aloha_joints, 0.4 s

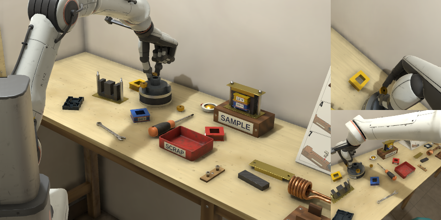R joints 30 30 79 -21 39 7, 712 -376 86, 1 0 -100, 77 -64 1, 9, tips 21 46 176, 22 88 178, 10 64 89, -15 60 80, -31 60 72. Torso joints 371. Base. Camera -1066 -262 799, 90 -8 -43, -8 -100 1
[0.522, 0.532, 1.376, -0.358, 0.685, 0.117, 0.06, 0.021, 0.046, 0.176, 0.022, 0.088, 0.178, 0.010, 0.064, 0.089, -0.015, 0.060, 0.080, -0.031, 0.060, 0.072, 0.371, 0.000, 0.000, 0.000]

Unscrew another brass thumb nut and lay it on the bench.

[0.431, 0.581, 1.293, -0.810, 0.956, 0.742, 0.10, 0.022, 0.042, 0.176, 0.022, 0.091, 0.178, 0.010, 0.064, 0.089, -0.015, 0.061, 0.080, -0.031, 0.060, 0.072, 0.371, 0.000, 0.000, 0.000]
